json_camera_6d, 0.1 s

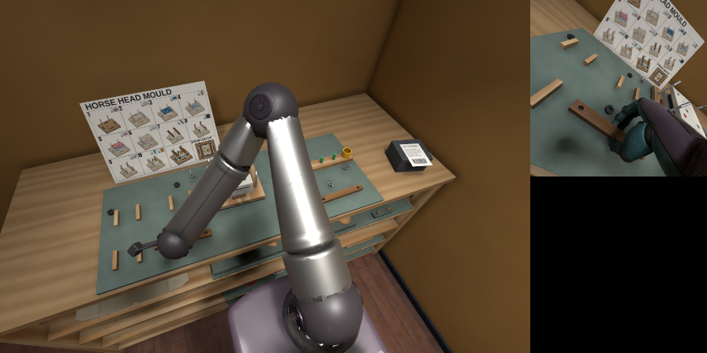R -247 192 767, 0 62 78, -30 -75 59, 17, tips 16 30 124, 23 63 125, 6 62 125, -10 41 61, -21 40 55. Base. Camera 751, 0 -62 -78
{"arm": {"position": [-0.247, 0.192, 0.767], "rotation": [-0.955, 0.231, -0.184, -0.295, -0.749, 0.594], "gripper": 0.017, "thumb": [0.016, 0.030, 0.124], "index": [0.023, 0.063, 0.125], "middle": [0.006, 0.062, 0.125], "ring": [-0.010, 0.041, 0.061], "little": [-0.021, 0.040, 0.055]}, "base": [0.000, 0.000, 0.000]}

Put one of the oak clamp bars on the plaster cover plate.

{"arm": {"position": [-0.235, 0.167, 0.757], "rotation": [-0.955, 0.231, -0.184, -0.295, -0.749, 0.593], "gripper": 0.002, "thumb": [0.016, 0.045, 0.120], "index": [0.022, 0.055, 0.123], "middle": [0.006, 0.055, 0.122], "ring": [-0.010, 0.041, 0.059], "little": [-0.021, 0.040, 0.053]}, "base": [0.000, 0.000, 0.000]}
